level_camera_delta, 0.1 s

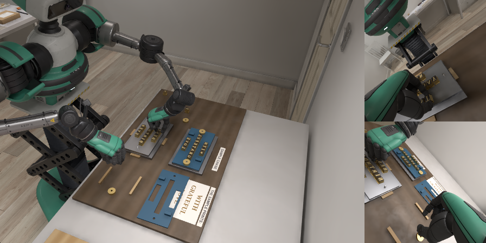R -203 720 666, 0 100 0, 100 0 -3, 11, tips 15 29 124, 15 65 126, 6 44 74, -10 40 66, -21 40 60. L -71 783 900, 0 100 0, 95 0 -31, 3, tips 16 -33 124, 16 -58 125, 7 -45 63, -10 -43 56, -22 -42 51. Base. Camera 832, 2 63 77, 100 -3 0

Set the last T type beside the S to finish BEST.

R500500500t500501500i500500500m500500500r500500500l500500500 L500500500500500500497t500499500i500501500m500500500r500500500l500500500 B500500500
